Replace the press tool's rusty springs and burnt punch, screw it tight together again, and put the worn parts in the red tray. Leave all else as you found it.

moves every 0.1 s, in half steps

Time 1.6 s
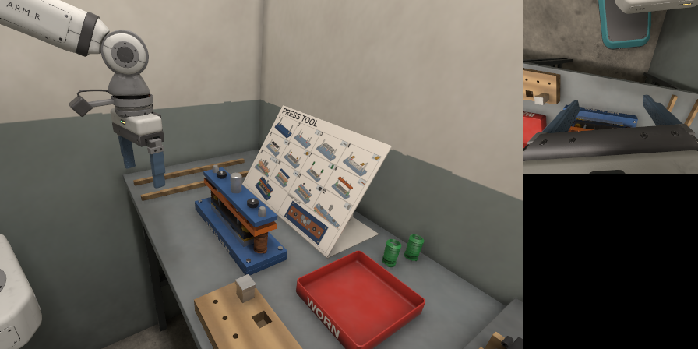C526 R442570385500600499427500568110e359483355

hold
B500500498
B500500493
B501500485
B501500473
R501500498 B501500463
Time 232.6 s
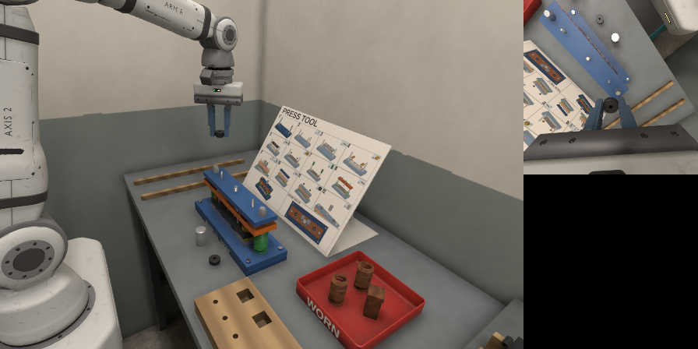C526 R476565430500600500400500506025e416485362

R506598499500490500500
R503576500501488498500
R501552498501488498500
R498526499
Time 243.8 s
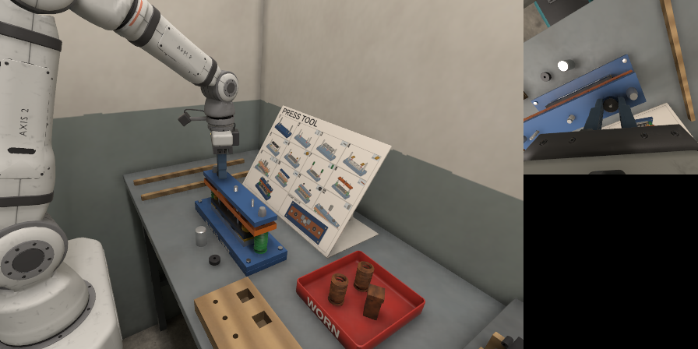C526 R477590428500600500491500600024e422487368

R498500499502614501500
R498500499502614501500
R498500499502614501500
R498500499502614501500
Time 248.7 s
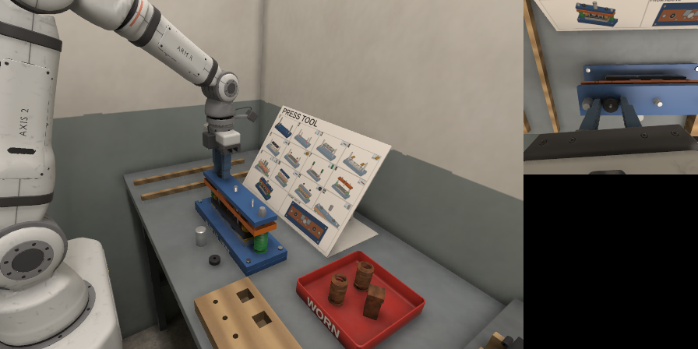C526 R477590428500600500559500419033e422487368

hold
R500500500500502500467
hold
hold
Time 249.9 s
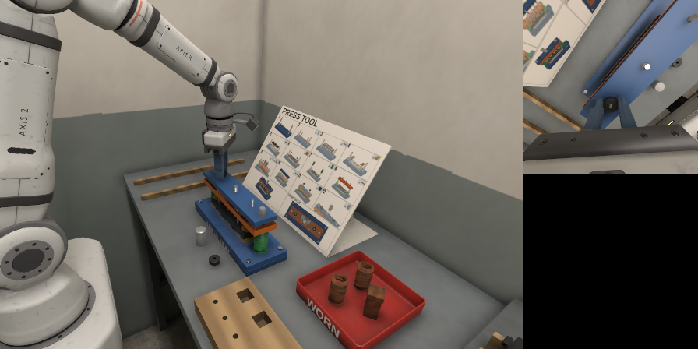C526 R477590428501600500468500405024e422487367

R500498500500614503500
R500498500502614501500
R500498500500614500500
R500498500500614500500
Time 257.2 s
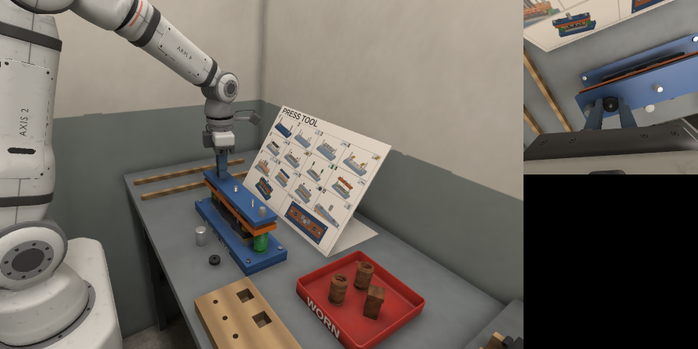C526 R477590428500600500520500402024e422487368

R500500500500614500500
R500500500500614500500
R500500500500614500500
R500500500502614501500
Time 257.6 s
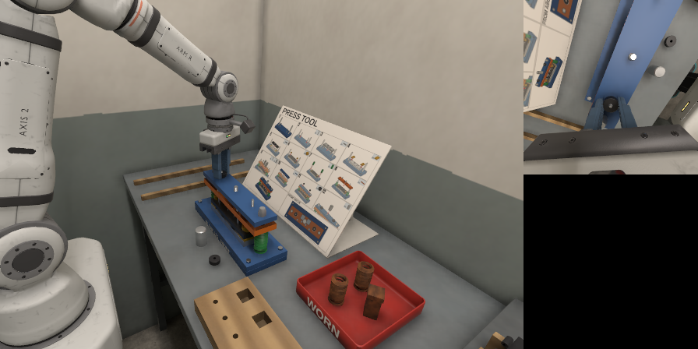C526 R477590428500600500441500420024e422487368

R500500500502614501500
R500500500502616501500
R500500500500614500500
R498500499500614500500
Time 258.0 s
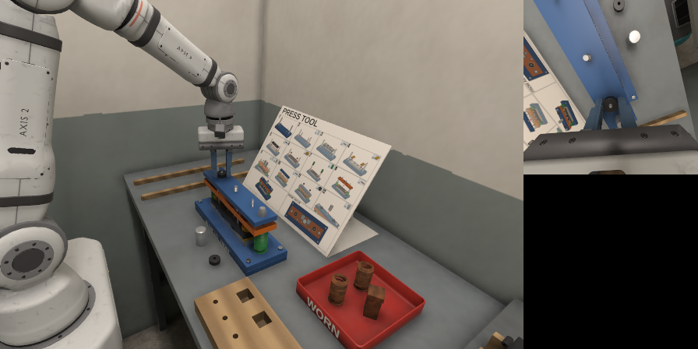C526 R477590428500600500400500490024e422487368

R498500499502614501500
R498500499502614501500
R498500499500614503500
R498500499500614503500
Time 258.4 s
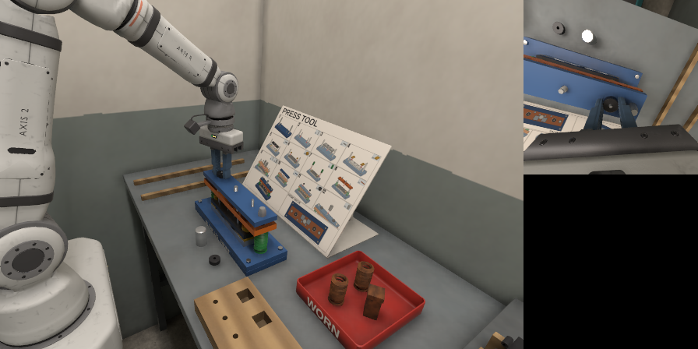C526 R477590428500600500426500568024e422487368

R498500499500614503500
R498500499500614503500
R498500499500616503500
R498500499502616501500
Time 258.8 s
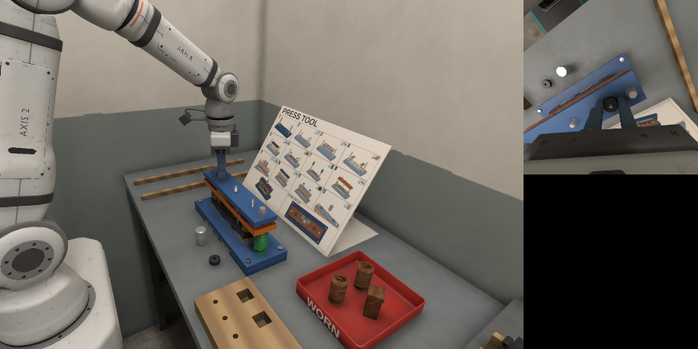C526 R477590428500600500502500600024e422487368

R498500499502614501500
R498500499502614501500
R498500499502614501500
R500500500500614500500
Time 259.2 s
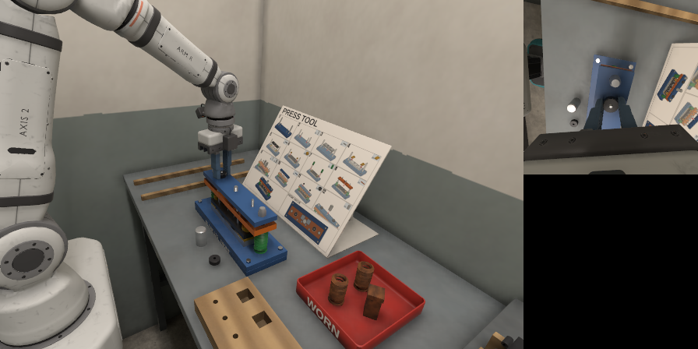C526 R477590428500600500575500566024e422487368

R500500500500614500500
R500500500502614501500
R500500500502614501500
R500500500502614501500
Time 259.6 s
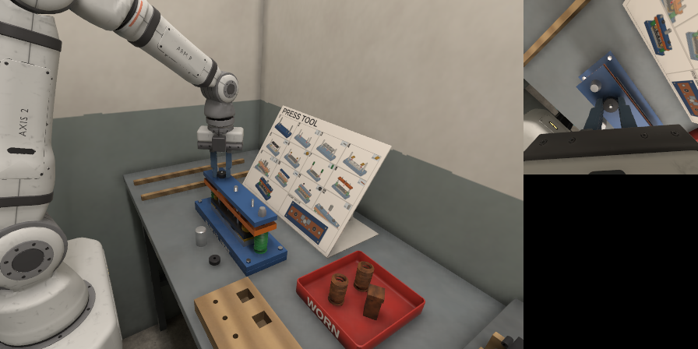C526 R477590428500600500599500488024e422487368

R500500500499606502500
R500500500499568502500
R500500500500526500500
hold
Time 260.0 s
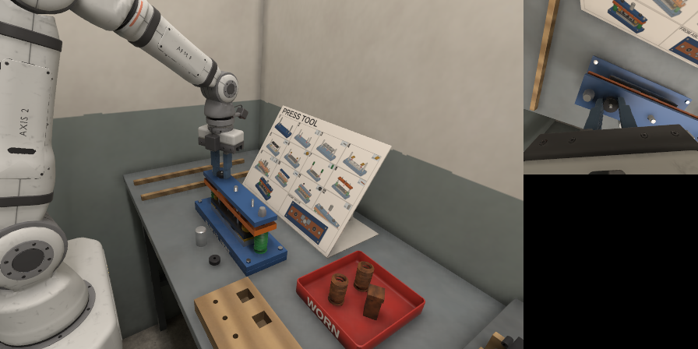C526 R477590428500600500587500450024e422487368

hold
R500500500500500500510
R500500500500500500509
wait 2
R500500500500492500500
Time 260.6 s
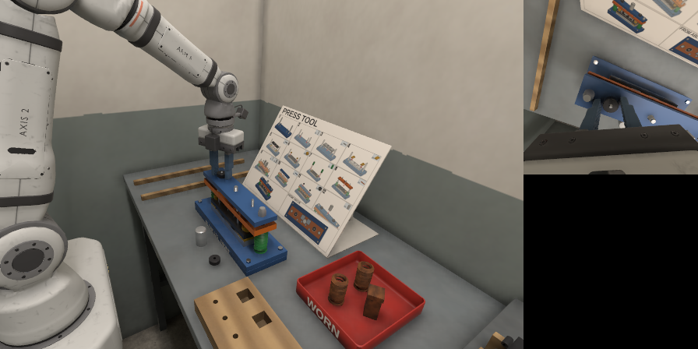C526 R477590428500600500587500450033e422487368

R500498500500454500500
R500498500500412500500
R500500500500390500500
R500500500500386500500
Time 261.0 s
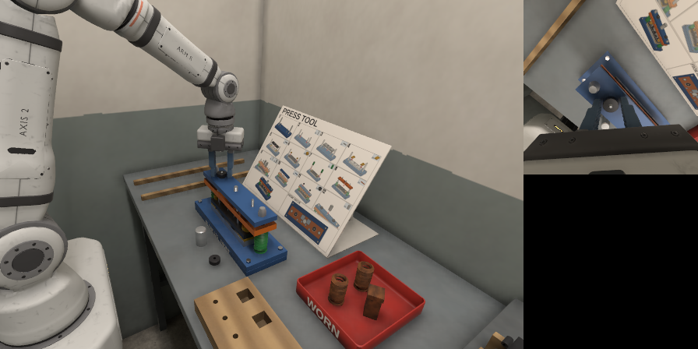C526 R477590428500600500600500501033e422487368

R500500500500386500500
R498500499500386500500
R498500499500386500500
R500500500500386500500
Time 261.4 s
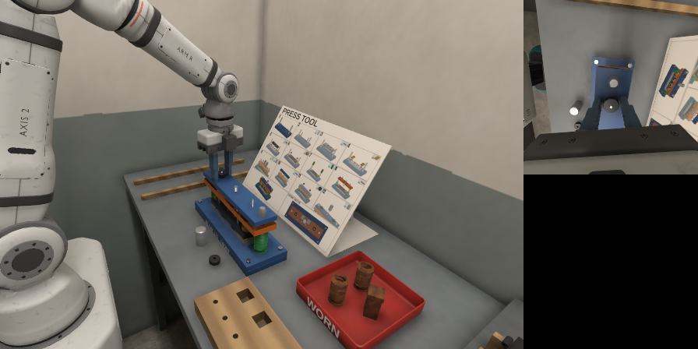C526 R477590427500600500566500575033e422487368

R500500500501386498500
R500500500501386498500
R500498500500386500500
R500498500498386499500
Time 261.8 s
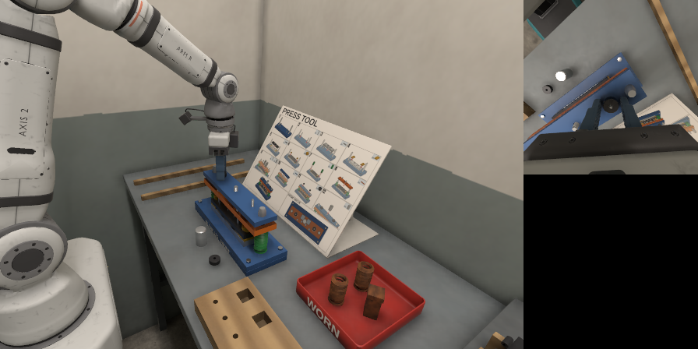C526 R477590428500600500489500599033e422487368

R500500500498386499500
R500500500500386500500
R500500500500386500500
R500500500500386500500
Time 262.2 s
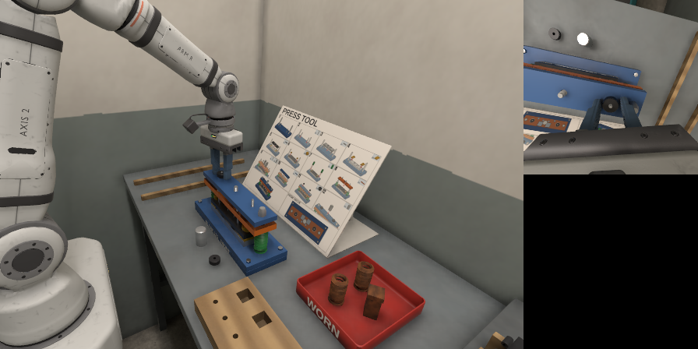C526 R477590428500600500419500558033e422487368

R498500499501386498500
R500500500501386498500
R501500498498386499500
R500498500498386499500
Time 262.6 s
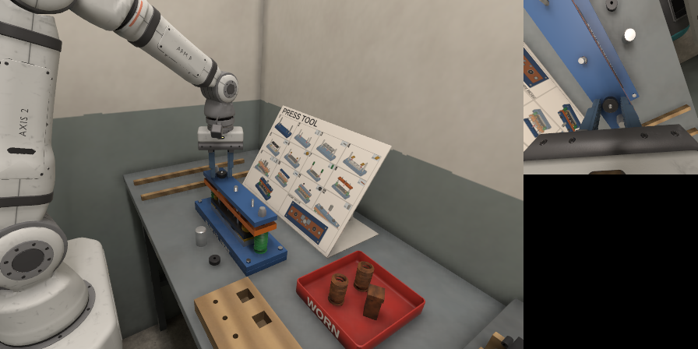C526 R477590427500600500402500478033e422487368

R500500500500386500500
R500500500500386500500
R500500500501386498500
R500500500501386498500
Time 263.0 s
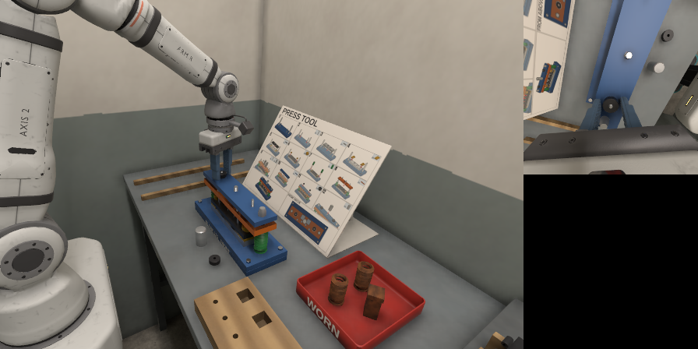C526 R477590428500600500451500413033e422487368

R500498500500386500500
R500498500498386499500
R500500500500386500500
R498500499500394500500
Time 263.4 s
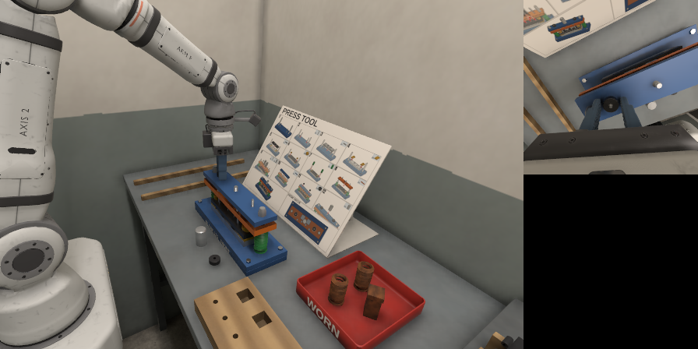C526 R477590428500600500532500405033e422487368

R500500500501432498500
R500500500501474498500
R500500500500496500500
hold
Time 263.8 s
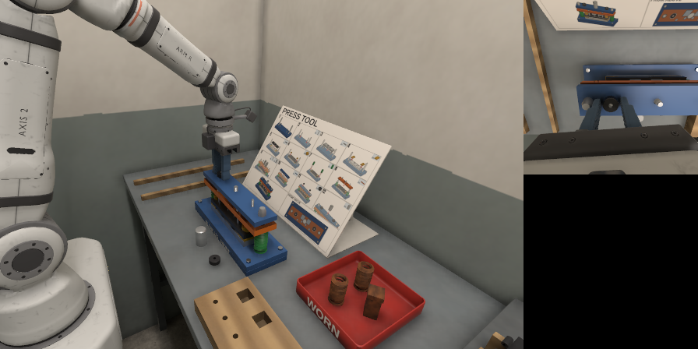C526 R477590427500600500559500419033e422487368

R500500500500500500467
hold
hold
hold
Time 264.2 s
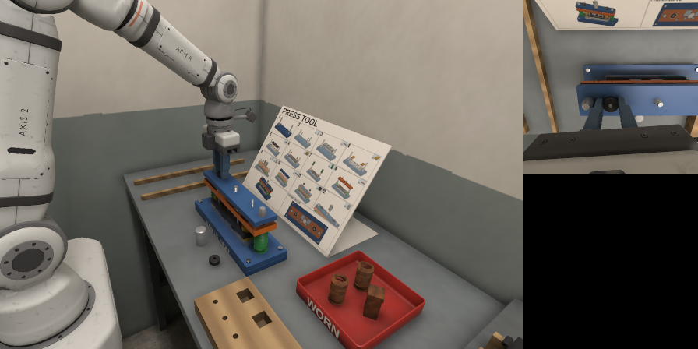C526 R477590427500600500559500419025e422487368

R500498500500508500500
R500500500500546500500
R500500500500584500500
R500500500500604500500
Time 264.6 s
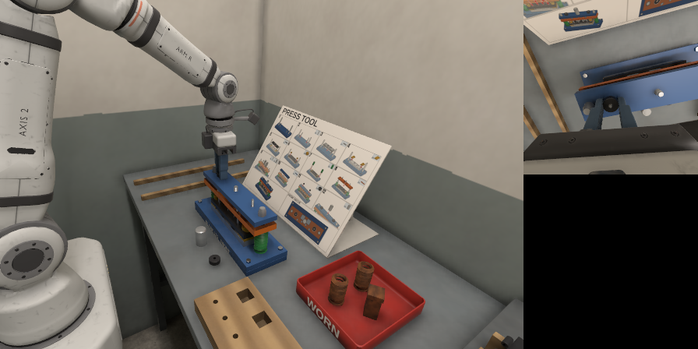C526 R477590427500600500531500405025e422487368

R500500500502608501500
R500500500502608501500
R501500498502608501500
R501500498502608501500
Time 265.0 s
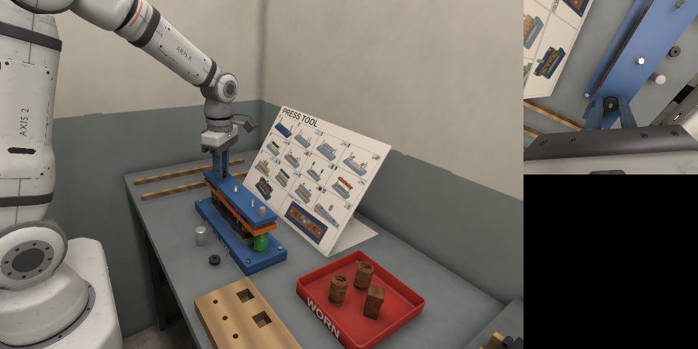C526 R477590428500600500454500411025e422487368

R501500498502608501500
R501500498500608500500
R501500498500608500500
R500500497500608500500
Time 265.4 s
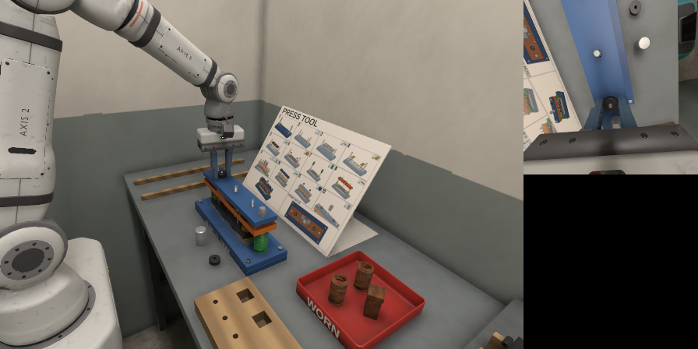C526 R477590428500600500405500470025e422487368

R500500497502610501500
R500500497502610501500
R500500497499608502500
R498500499499608502500
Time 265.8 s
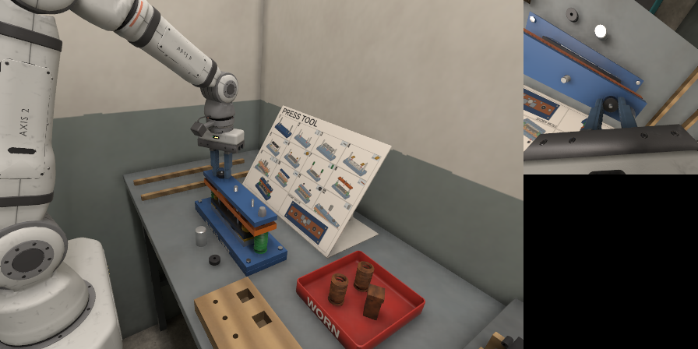C526 R477590428501600500412501548025e422487368

R498500499500608503500
R498500499502608501500
R498500499502608501500
R498500499502608501500
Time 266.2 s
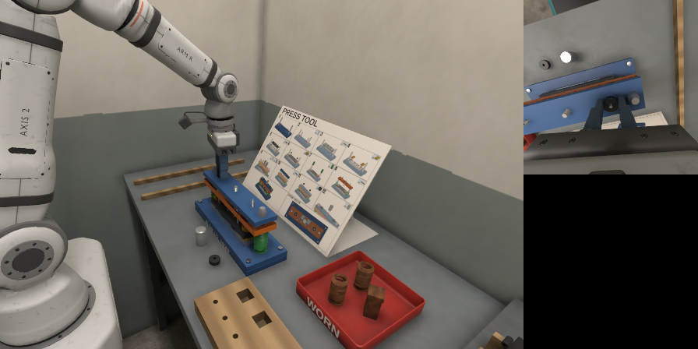C526 R477590428501600500472501596025e422487368

R498500499502608501500
R498500499502608501500
R497500500502602501500
R497500500502566501500
